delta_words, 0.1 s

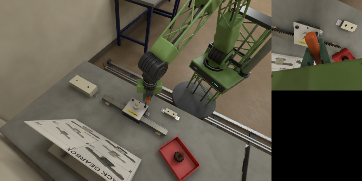R 83 635 408, 0 100 0, 100 0 0, 17. Base. Camera 763, 3 81 59, 100 -4 0

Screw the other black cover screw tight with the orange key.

R left 1 down 1 cw 20 close 17 B500500500
